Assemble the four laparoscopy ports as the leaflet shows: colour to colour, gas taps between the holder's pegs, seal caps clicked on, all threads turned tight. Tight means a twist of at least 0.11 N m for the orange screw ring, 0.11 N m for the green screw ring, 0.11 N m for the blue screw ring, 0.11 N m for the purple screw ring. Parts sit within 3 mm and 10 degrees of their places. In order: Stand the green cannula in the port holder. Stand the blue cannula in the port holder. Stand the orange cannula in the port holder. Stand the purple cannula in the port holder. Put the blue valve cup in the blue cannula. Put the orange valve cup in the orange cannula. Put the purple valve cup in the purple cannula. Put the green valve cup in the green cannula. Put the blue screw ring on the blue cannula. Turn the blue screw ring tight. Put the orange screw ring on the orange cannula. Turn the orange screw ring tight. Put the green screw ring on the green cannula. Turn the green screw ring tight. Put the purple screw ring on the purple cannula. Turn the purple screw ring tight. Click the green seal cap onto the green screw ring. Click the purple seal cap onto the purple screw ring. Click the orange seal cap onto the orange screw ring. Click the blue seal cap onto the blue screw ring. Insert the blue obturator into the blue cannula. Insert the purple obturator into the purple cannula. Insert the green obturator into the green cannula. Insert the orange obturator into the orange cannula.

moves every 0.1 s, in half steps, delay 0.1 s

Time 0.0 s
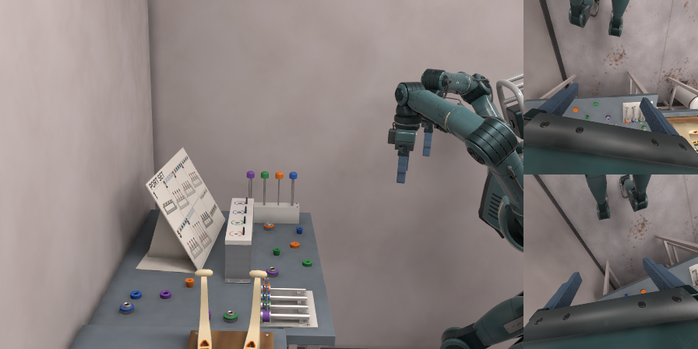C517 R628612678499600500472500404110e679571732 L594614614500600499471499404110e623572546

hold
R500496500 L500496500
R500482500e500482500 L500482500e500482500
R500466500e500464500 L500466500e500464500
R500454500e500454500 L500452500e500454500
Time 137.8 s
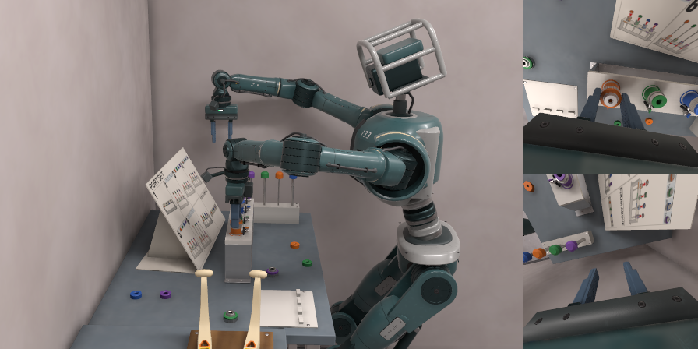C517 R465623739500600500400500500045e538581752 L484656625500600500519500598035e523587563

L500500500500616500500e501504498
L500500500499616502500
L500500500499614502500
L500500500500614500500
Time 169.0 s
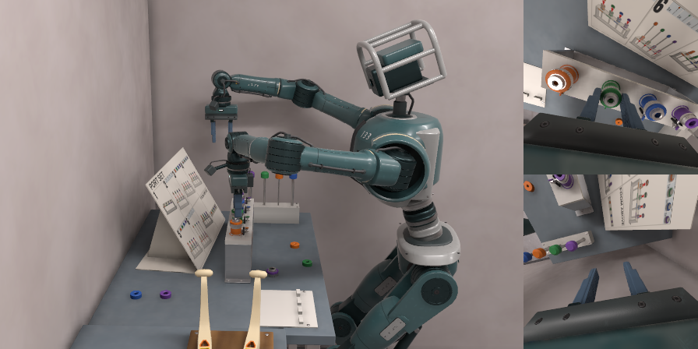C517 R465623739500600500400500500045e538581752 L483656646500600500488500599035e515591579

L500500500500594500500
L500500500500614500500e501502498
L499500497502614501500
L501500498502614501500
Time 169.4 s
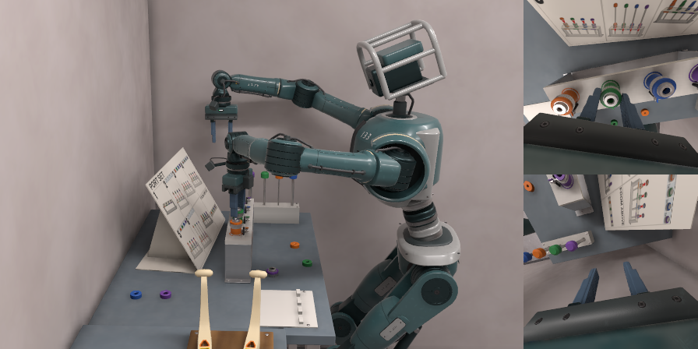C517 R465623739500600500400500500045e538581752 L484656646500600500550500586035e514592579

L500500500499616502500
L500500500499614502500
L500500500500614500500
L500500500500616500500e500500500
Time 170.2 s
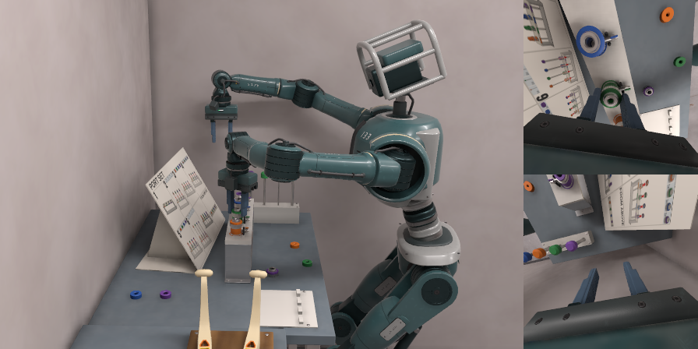C517 R465623739500600500400500500045e538581751 L483656646500600500580500440035e514595578

L500500500502612501500
L501500498502592501500
L501500498500570500500e500498500
L500500500500560500500
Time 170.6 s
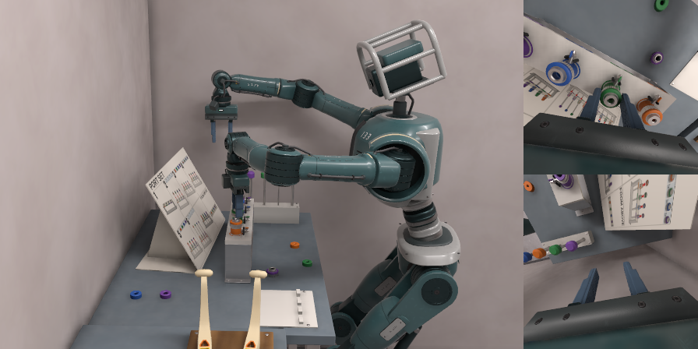C517 R465623739500600500400500500045e538581751 L483656646500600501519501402035e514597578

L500500500499560502500
L500500500499560502500
L500500500500558500500
L500500500500558500500
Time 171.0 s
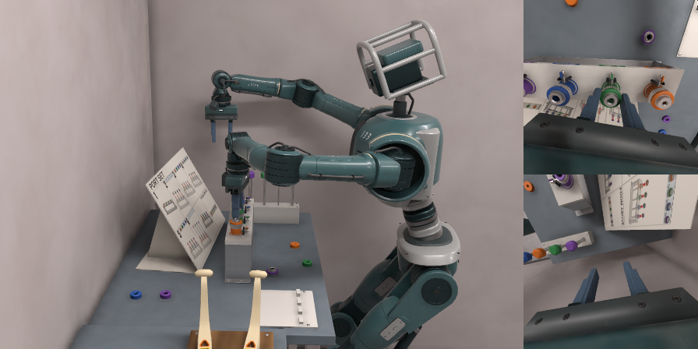C517 R465623739500600500400500500045e538581752 L483656646500600500476500403035e514597578

L501500498500558500500
L501500498500544500500
L501500498500528500500
L500500500500488500500
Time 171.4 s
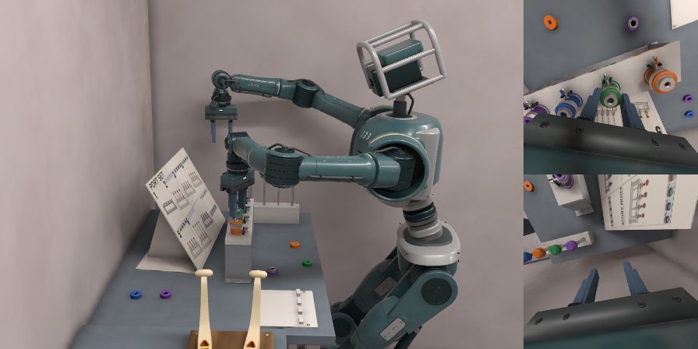C517 R465623739500600500400500500045e538581752 L483656646500600500444500417035e514598578

L498500499500480500500
hold
hold
hold
L500500500500512500500
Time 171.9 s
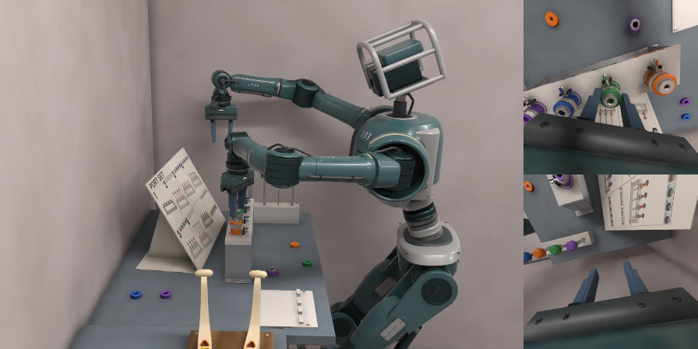C517 R465623739500600500400500500045e538581752 L483656646500600500450500413035e514598578

L502500501500526500500
L502500501500532500500
L500500500500530500500
L500500500500520500500
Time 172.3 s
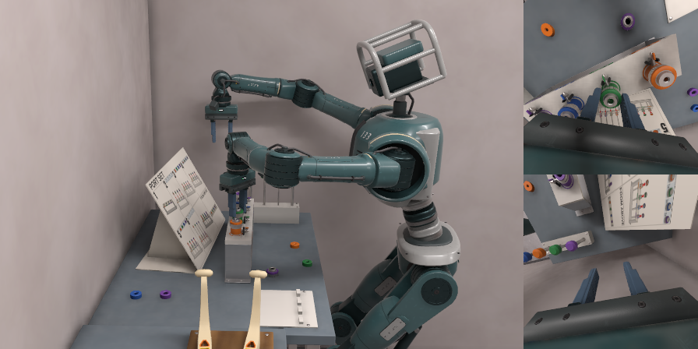C517 R465623739500600500400500500045e538581752 L484656646500600500436500423035e514599578

hold
hold
L500500500500518500500
L500500500502530501500
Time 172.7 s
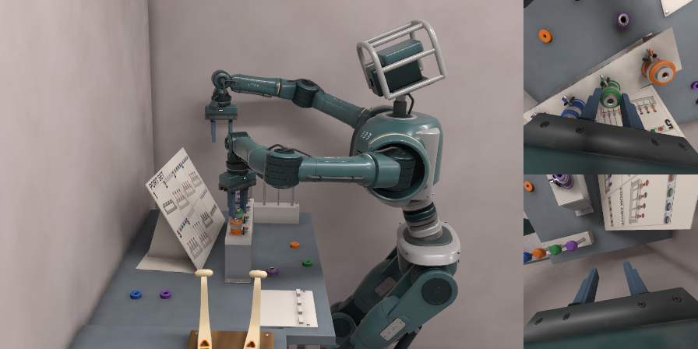C517 R465623739500600500400500500045e538581752 L483656646500600500431500428034e514599578

L500500500502522501500
hold
hold
L500500500500504500513
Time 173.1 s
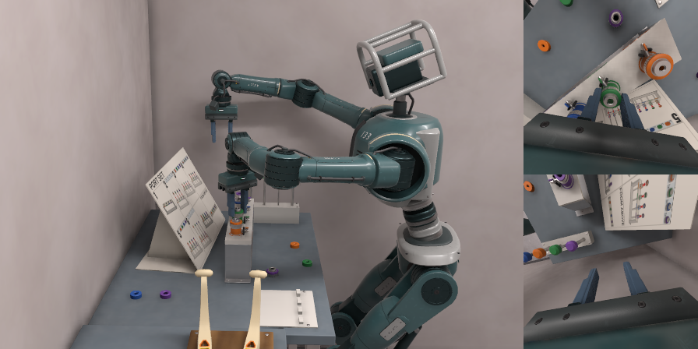C517 R465623739500600500400500500045e538581752 L483656646500600500423500436034e514599578

L500498500
L500488500
L501476498500498500504
L507452492498480499500
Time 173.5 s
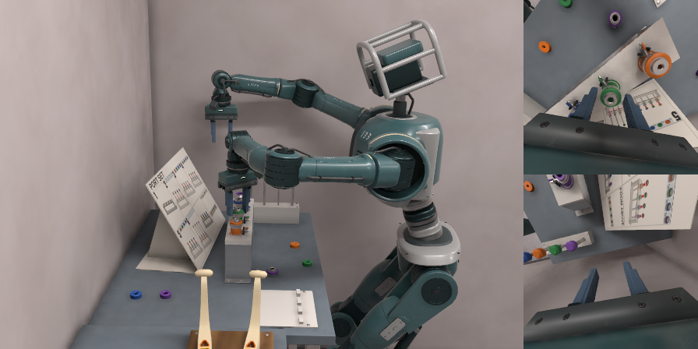C517 R465623739500600500400500500045e538581752 L483655646500600500422500438049e514599578

L523438481500458500500
L550460455500436500500e526474446
L578500428501420498500e542490416
L591534418501412498500
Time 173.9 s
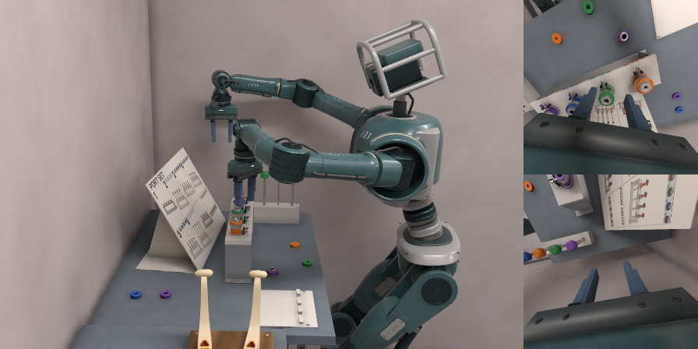C517 R465623739500600500400500500045e538581752 L491646640499600500449500414049e517594572

L587558421501408498500
L570586437500408496500
L550608455500410496500
L529608477499420497500
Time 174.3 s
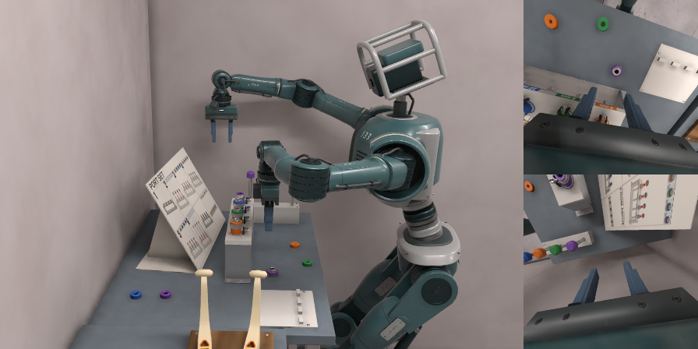C517 R465622739500600500400500500045e538581752 L508660625500600500513500401049e528598554

L513594490500436500500
L503566497500462500500e497520501
L501540498e497508503
L500518500e499506502
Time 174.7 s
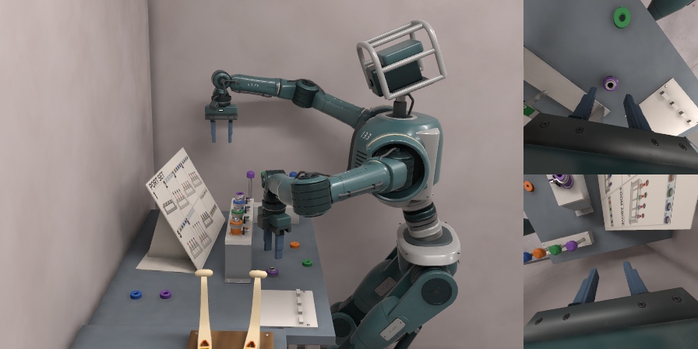C517 R465623739500600500400500500045e538581752 L510678622500600500550500413049e529606552

hold
hold
L500502500
hold
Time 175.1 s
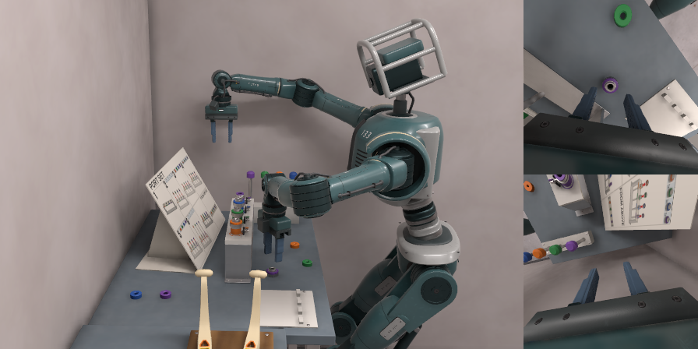C517 R465623739500600500400500500045e538581752 L510679622500600500550500413049e529607552

hold
hold
L499520502
L499540502
L500554500
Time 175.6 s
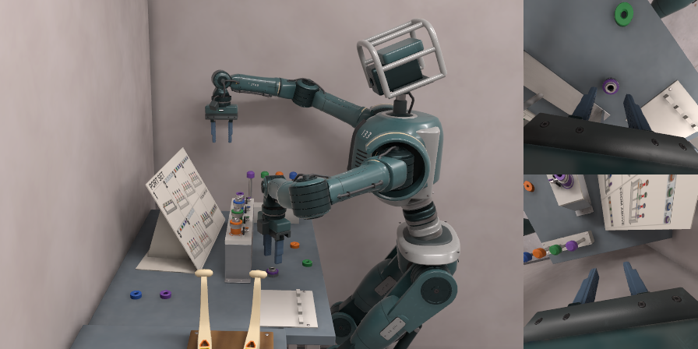C517 R465623739500600500400500500045e538581752 L510682622500600500550500413049e529608552

L500554500
L499540502
L499524502
L500512500
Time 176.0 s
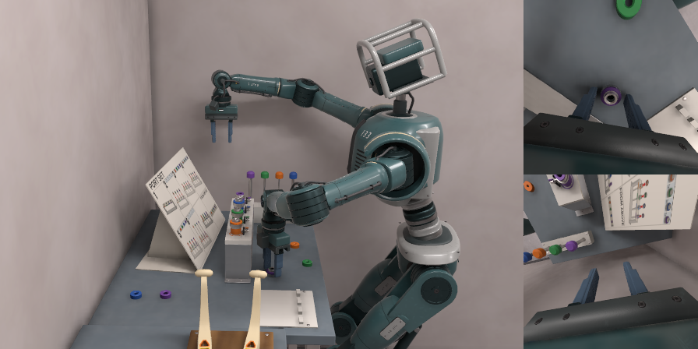C517 R465623739500600500400500500045e538581752 L510692623500600500550500413049e528613554

hold
hold
hold
L500498500500500500474
hold
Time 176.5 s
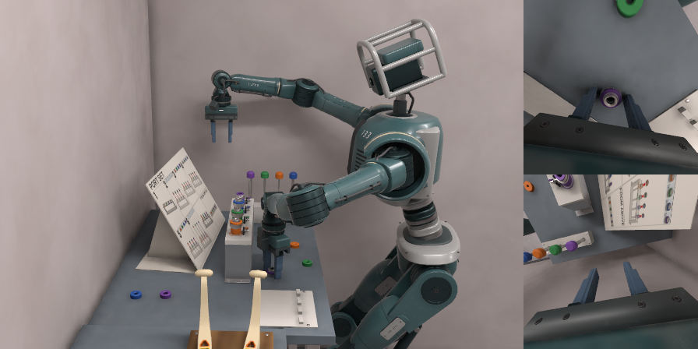C517 R465623739500600500400500500045e538581752 L510693623500600500550500413049e528613554

hold
hold
hold
hold
L500494500501496498500
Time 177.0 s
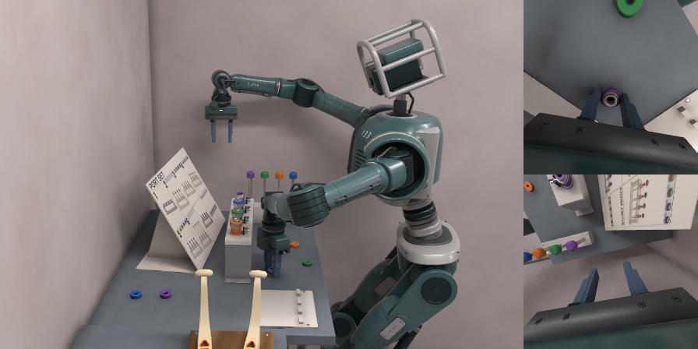C517 R465623739500600500400500500045e538581752 L510692623500600500550500413035e528613554

L500484500501492498500
L498464499500474500500
L499442502500442500500
L498424506498414499500e500468494
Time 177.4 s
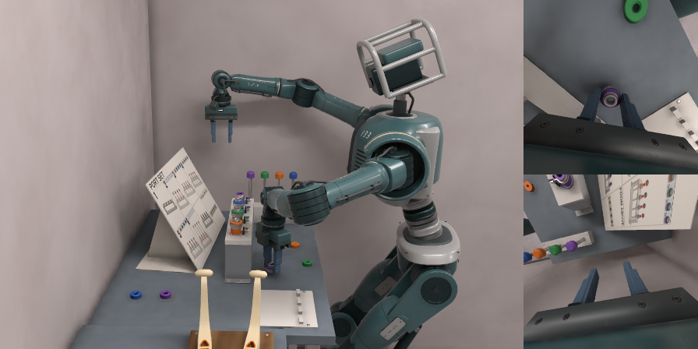C517 R465623739500600500400500500045e538581752 L510687623500600500562500421035e528612553

L496414511498398499500
L492408520499390497500
L489410532501388498500
L482416545498386499500e471460540
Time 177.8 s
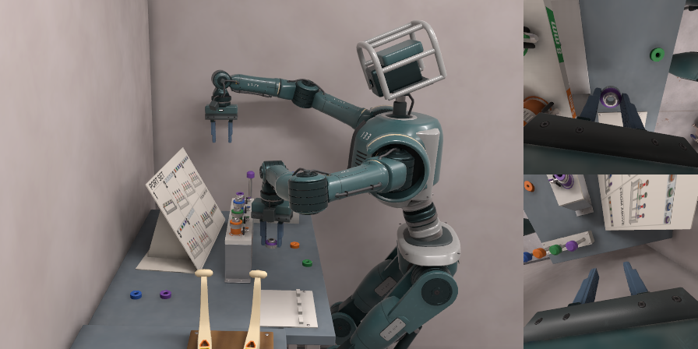C517 R465622739500600500400500500045e538581751 L509668626500600500599500485035e528606553

L477426558498388499500
L473436569500386500500
L470446574501386498500
L468456580501384498500
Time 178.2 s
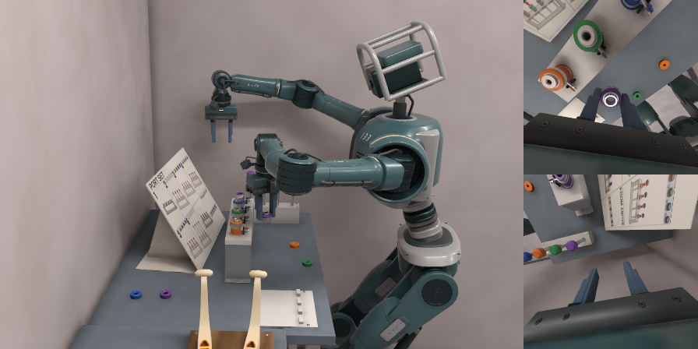C517 R465622739500600500400500500045e538582751 L504653639500600500577500563035e521598564

L466464586500384500500
L465468587498386499500
L465468587500386500500e479466591
L465468587500386500500
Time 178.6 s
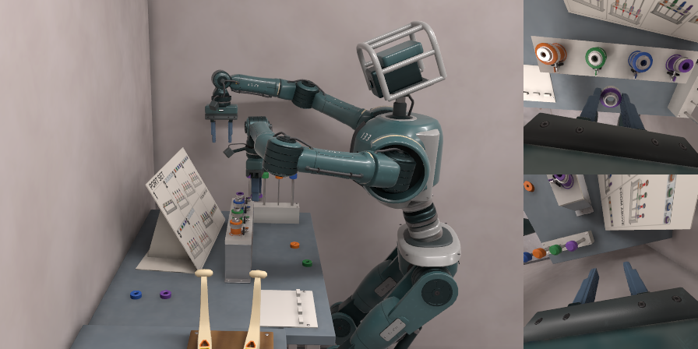C517 R465623739500600500400500500045e538582751 L496645657501600500505500600035e514592582

L465466587499384502500
L466470586500386500500
L465468587500386500500
L468482582500388500500
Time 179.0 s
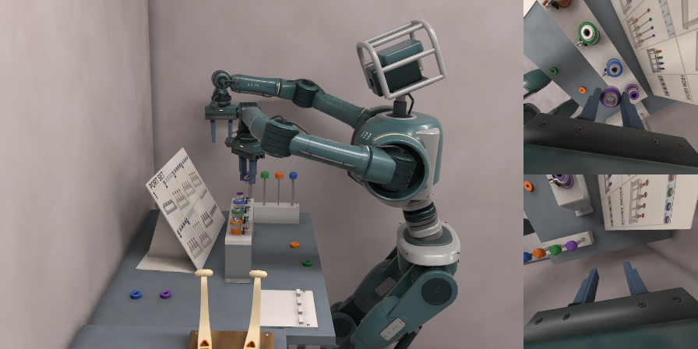C517 R465623739500600500400500500045e538581752 L489638675501600500428501570035e512586602

L471506572499390502500
L477528551501412503500
L488540525502444501500
L496534505502474501500
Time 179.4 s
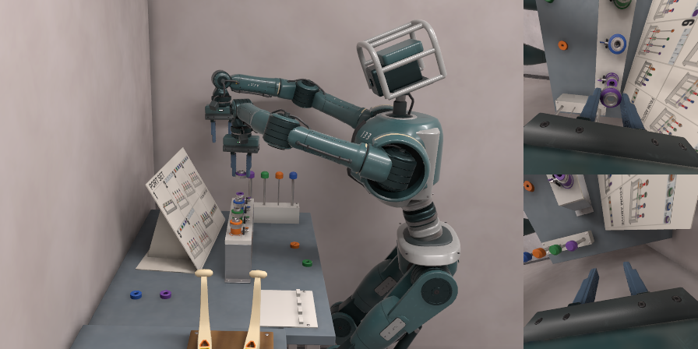C517 R465623739500600500400500500045e538581752 L484641689500600500400500507035e514586620

L498520499
hold
L501502498
hold
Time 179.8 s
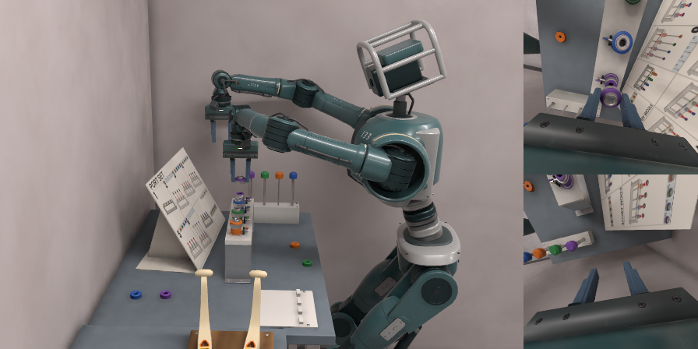C517 R465623739500600500400500500045e538581752 L483644689500600500400500500035e513588620

hold
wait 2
L498520499
L499538497
L499542497
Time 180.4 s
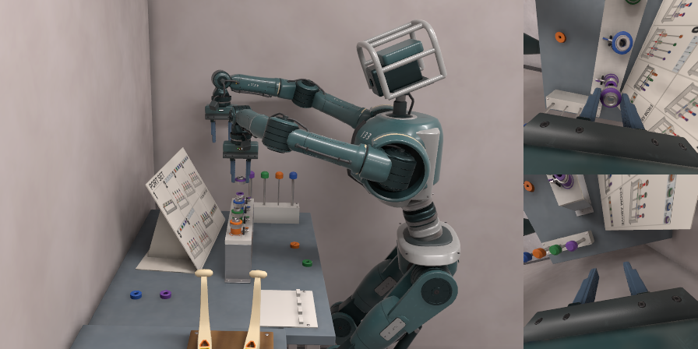C517 R465622739500600500400500500045e538581752 L483646689500600500400500500035e513588620

L500532500
L500522500
L500518500
L500514500
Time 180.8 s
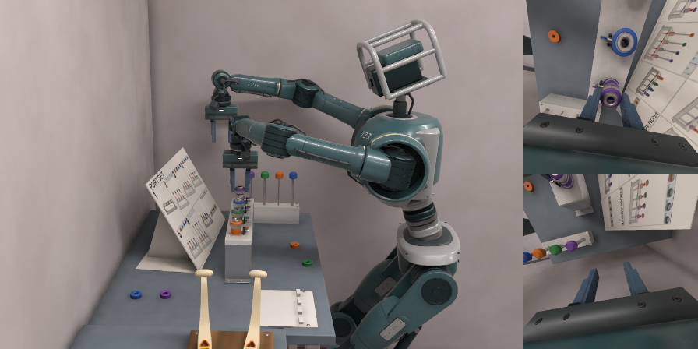C517 R465623739500600500400500500045e538581752 L483653689500600500400500500035e512592620

L500508500500508500500
L500504500500548500500
L500504500500592500500
L500504500500616500500
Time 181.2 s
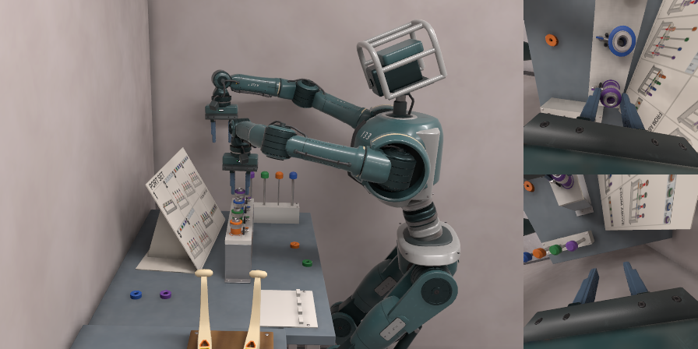C517 R465622739500600500400500500045e538581752 L483655689500600500401500514035e512593620

L500504500499620502500
L500504500499620502500
L500504500500620500500
L500502500500620500500
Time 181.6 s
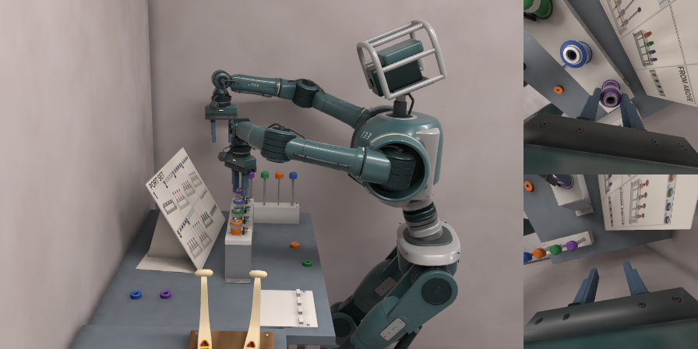C517 R465623739500600500400500500045e538581752 L483655689500600500446500584035e512595620

L502502501500622500500
L502502501502620501500
L502502501500620500500
L500502500500618500500
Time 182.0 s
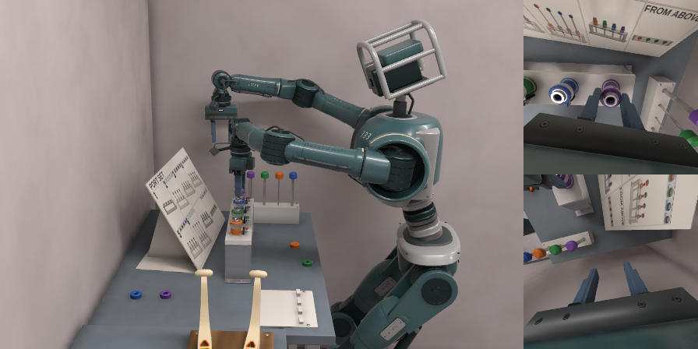C517 R465623739500600500400500500045e538581752 L483655689500600500530500596035e511597619

L503502499500620500500
L501502498500620500500
L501502498500620500500
L501502498500620500500
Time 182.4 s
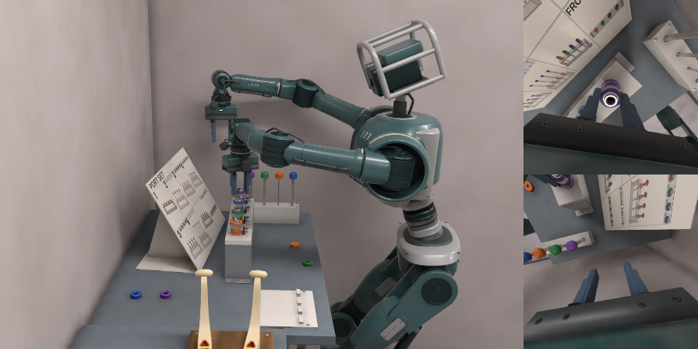C517 R465623739500600500400500500045e538581752 L483655689500600500592500539035e511598619

L501502498500618500500
L501502498500620500500
L501502498500620500500
L501502498499620502500
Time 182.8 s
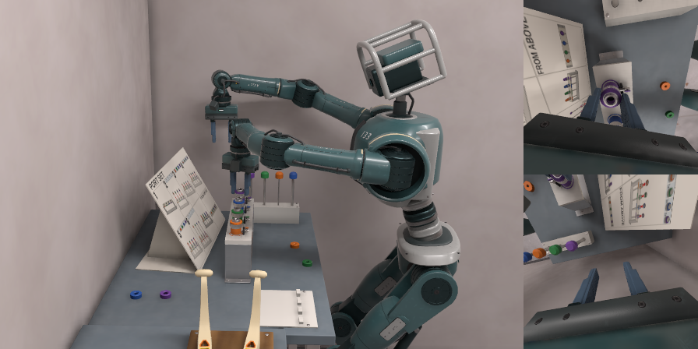C517 R465623739500600500400500500045e538581752 L483655689500600501589500454035e511599619

L501502498497620501500
L501502498497620501500
L501502498500620500500
L501502498500618500500
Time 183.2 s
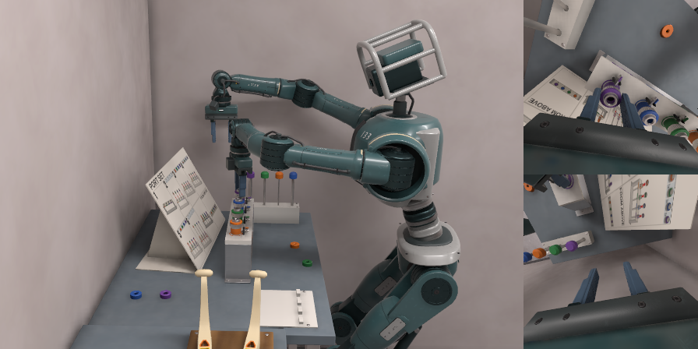C517 R465623739500600500400500500045e538581752 L483655689500600500521500402035e511600619

L501502498499618502500
L500502500499620502500
L498502499499612502500
L498502499500570500500
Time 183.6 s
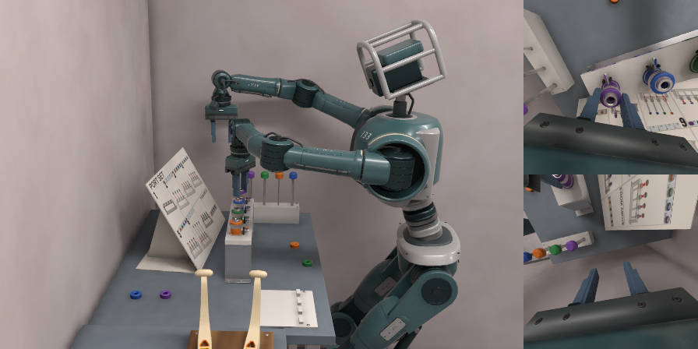C517 R465623739500600500400500500045e538581752 L483655689500600501439500421035e511601619

L498502499500528500500
hold
hold
L500502500499498502510
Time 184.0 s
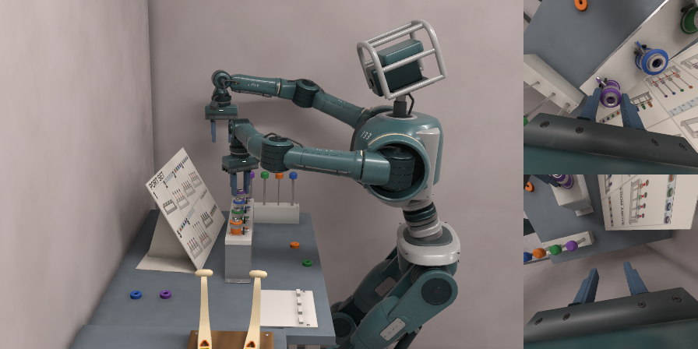C517 R465623739500600500400500500045e538581752 L483655689501600501417501444035e511601619

L500502500499498502508
hold
hold
L500500500500492500500
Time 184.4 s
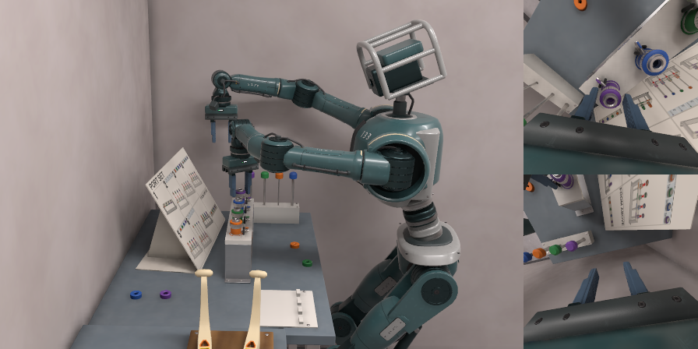C517 R465623739500600500400500500045e538581752 L483656688500600500417500444045e511601619

L500500500501450498500
L500500500501404498500e500490500
L500500500500384500500
L499498502498380499500
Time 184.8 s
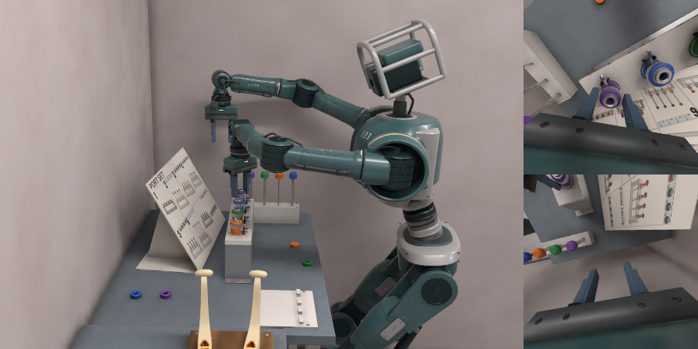C517 R465622739500600500400500500045e538581752 L483656688500600500442500418043e511601619

L499500502501378498500
L500500500501376498500
L501500498501378498500
L500500500501378498500
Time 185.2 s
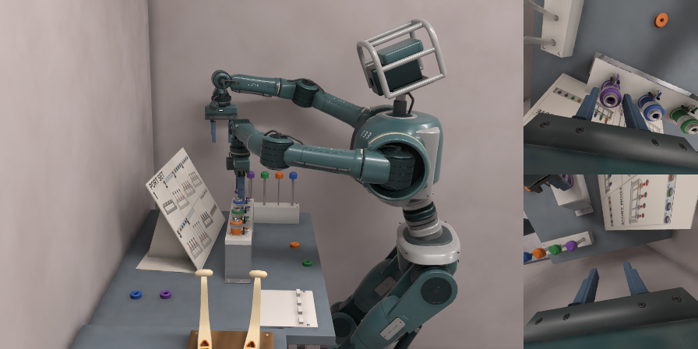C517 R465623739500600500400500500045e538581752 L483656689500600500527500404043e511600619

L500500500500378500500
L500500500500378500500
L500500500501378498500
L500500500501378498500
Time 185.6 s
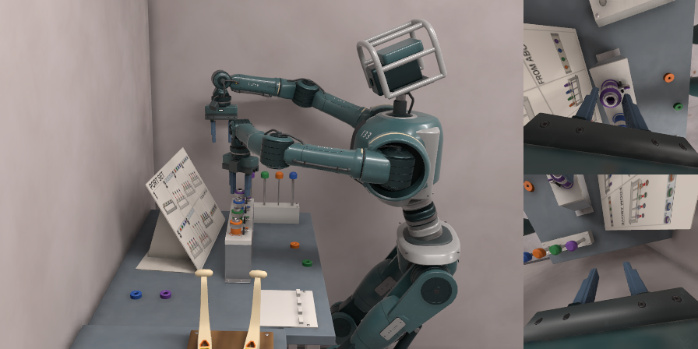C517 R465623739500600500400500500045e538581752 L483656689500600500592500461043e511599619

L500500500499380497500
L500500500498380499500
L500500500500378500500
L500500500500376500500
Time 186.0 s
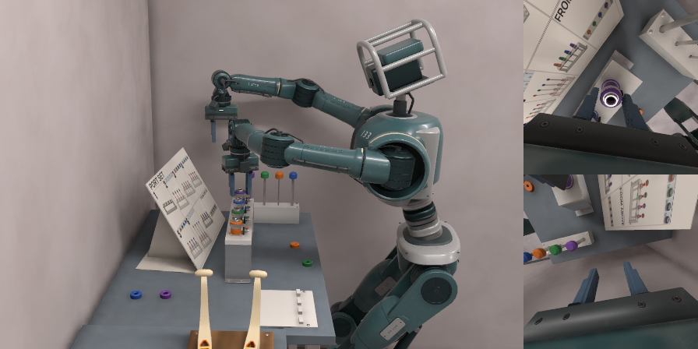C517 R465623739500600500400500500045e538581752 L483656689500600500589500546043e511598619

L500500500501376498500
L500500500501378498500
L500500500500378500500
L500500500498378499500
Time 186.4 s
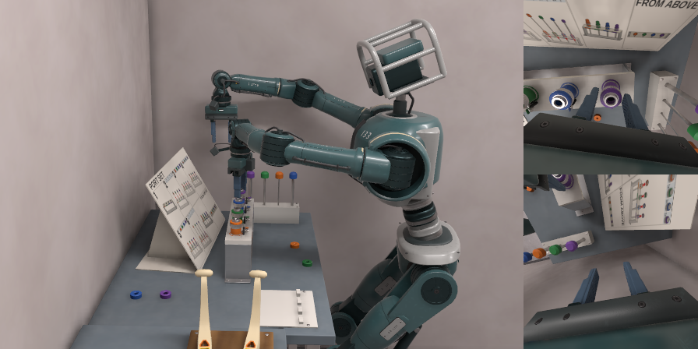C517 R465623739500600500400500500045e538581752 L483656689500600500519500598043e511597619

L502500501501380498500
L500500500501386498483
L498500499500426500500
hold
